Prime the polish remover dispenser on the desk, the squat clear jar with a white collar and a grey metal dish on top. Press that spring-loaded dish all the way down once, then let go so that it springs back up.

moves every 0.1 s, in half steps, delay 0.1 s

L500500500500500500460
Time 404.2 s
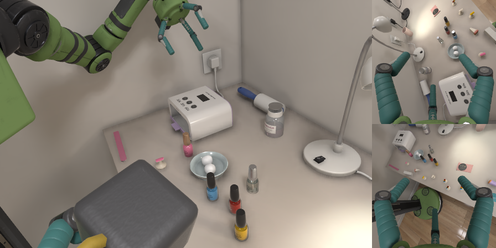C534 R486550271527566570595492471102e416552218 L496551413538568437409516462102e421557441

L507508501503496497460
L520520501508492494460
L537538503516484490460
L553554503523478485460
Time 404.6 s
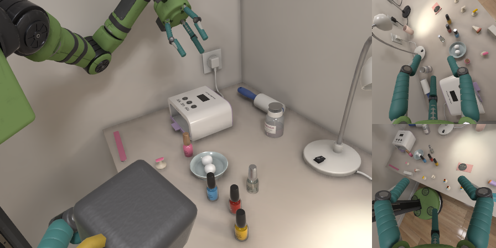C534 R486550271527566570595492471102e416552218 L498553413541569440410519460055e421557441

L564566505528472482460
L570572504531470479469
L571574506532470478500
L571574506532470478500
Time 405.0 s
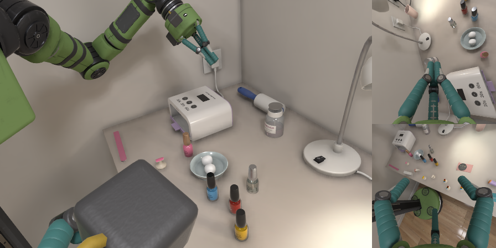C534 R486550271527566570595492471102e416552218 L509563414556572459420534451002e419561439

L570574507532470478500
L570572507532470478500
L567572507531468476500
L567572507531468476500
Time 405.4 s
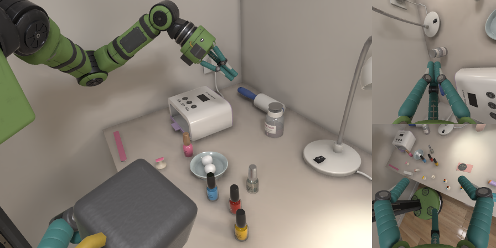C534 R486550271527566570595492471102e416552218 L521576415570570483434553447002e418565435

L562568508528472479500
L556558506526476482500
L544548506520480486500e520534462
L533536504516484487500e514528468
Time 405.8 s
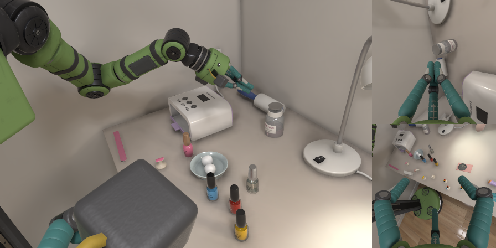C534 R486550271527566570595492471102e416552218 L531587416578562505449569448002e421572429

L521524503511488491500
hold
hold
hold
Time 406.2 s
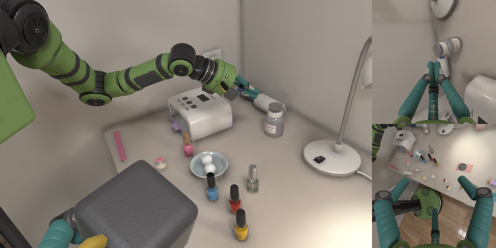C534 R486550271527566570595492471102e416552218 L534591417581557514456574449002e423576424

L502500501
L513500503
L526502506
L545506509
L558510510
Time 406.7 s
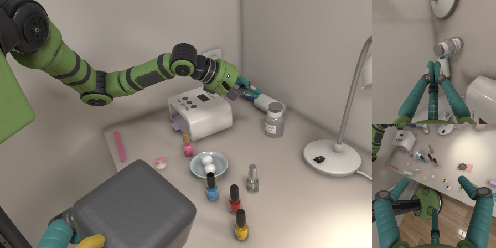C534 R486550271527566570595492471102e416552218 L536591417581557514456574449002e424576424

L565520510
L562526511e551492493
L545534509
L527534505
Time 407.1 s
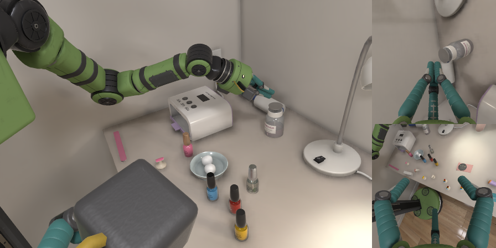C534 R486550271527566570595492471102e416552218 L546594419580558514456574449002e433576423

L512538502
L503540500
L497542500
L496542502
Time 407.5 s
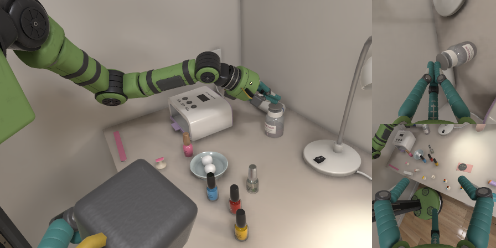C534 R486550271527566570595492471102e415552218 L550600420581557514456574449002e435576421

L493550502
L495558503
L495560503
L495562503
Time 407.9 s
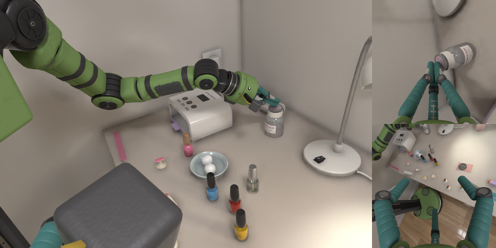C534 R485549271527566570595492471102e415552218 L550602420583554514459576450002e434578419

L495562503
L495562503498500514500
hold
hold
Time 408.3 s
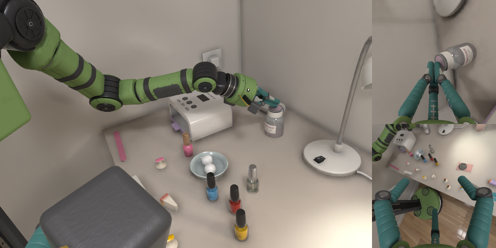C534 R485549270527566570595491471102e415552218 L549602420584552514461577450002e433579418

hold
L496546502e505496507
L497528503
L499500502
L497472500
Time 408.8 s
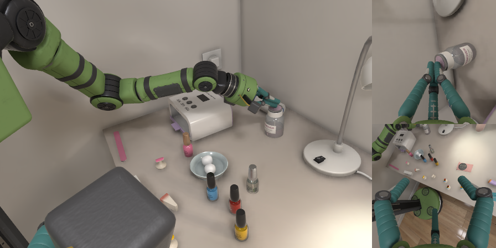C534 R485549270527566570595492471102e415552218 L550602420584553514460577450002e433578420

L488452498
L473434495e492480525
L447428491e468484528
L425440486e447490525
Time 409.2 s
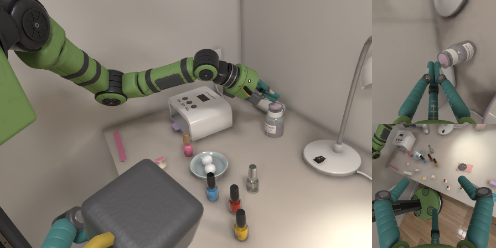C534 R487550271527566570595492471102e416552218 L548596420580558514456574449002e434576422

L418460485e437500515
L427474487e441502507
L450488491
hold
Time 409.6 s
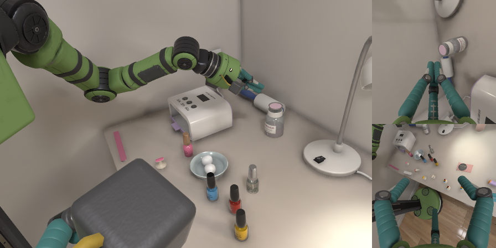C534 R486549271527566570595492471102e416552218 L536587417581558514456574449002e425575426

hold
hold
hold
hold
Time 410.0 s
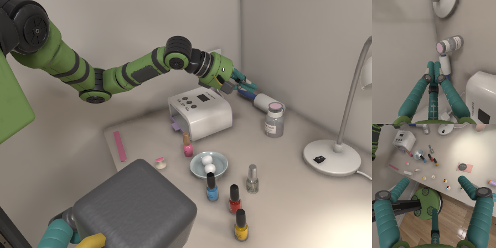C534 R486550271527566570595492471102e416552218 L532586417581558514456574449002e422575426

L484480497500500500540
L468460494500500500540
L452438491500500500540
L448432490500500500540e482484518
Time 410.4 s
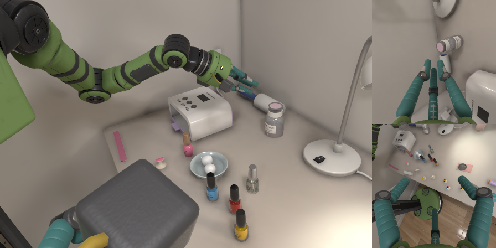C534 R486550271527566570595492471102e416552218 L531584416581558514456574449028e421575426

L454438492500500500540
L464452493502500501540
L480470496502500501522
L491486498
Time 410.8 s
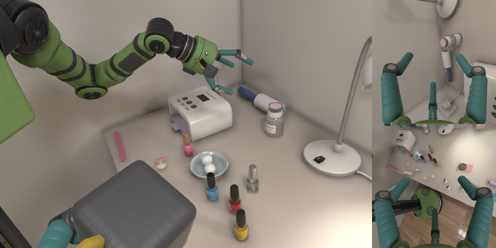C534 R486550271527566570595492471102e416552218 L522573415581558514456574449098e418573429

L497496500500500500500
hold
hold
hold
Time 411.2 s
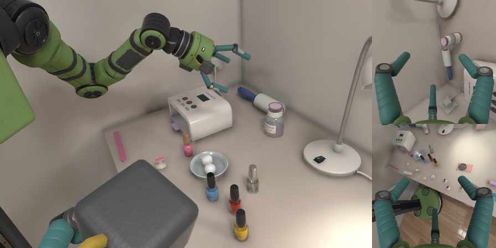C534 R486550271527566570595492471102e416552218 L521572415580558514456574449102e418572429

hold
hold
hold
hold
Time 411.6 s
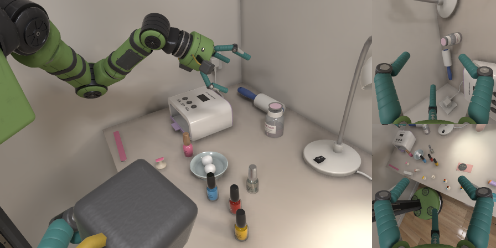C534 R486550271527566570595492471102e416552218 L521572415580558514456574449102e418572429

hold
hold
hold
hold
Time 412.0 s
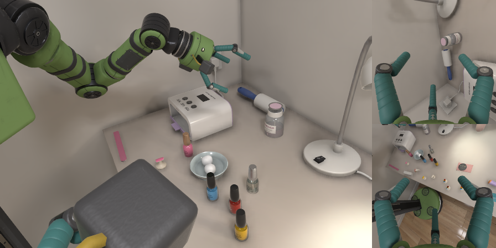C534 R486550271527566570595492471102e416552218 L521572415580558514456574449102e418572429

done
